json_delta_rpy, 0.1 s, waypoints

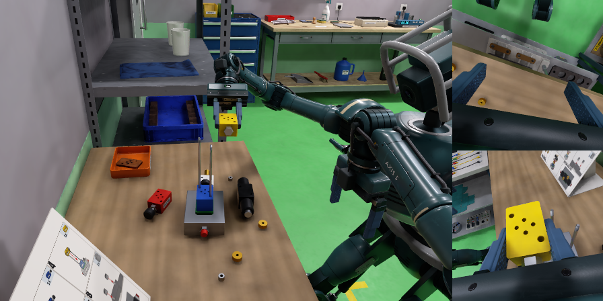R 473 -214 287, 23 83 -50, 96 -27 0, 46. L 290 94 188, 0 0 -100, 0 100 0, 110. Base. Camera 734 556 646, -28 -83 -48, -95 30 3

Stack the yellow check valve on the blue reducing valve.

{"right": {"position": {"x": 34.6, "y": 9.3, "z": 12.0}, "rotation": {"roll": 0.2, "pitch": -0.1, "yaw": -0.6}, "grip": 0.33}, "left": {"position": {"x": 0.5, "y": 0.1, "z": 0.0}}, "base": {"forward": -0.7, "left": 0.0, "turn_left": 0.0}}
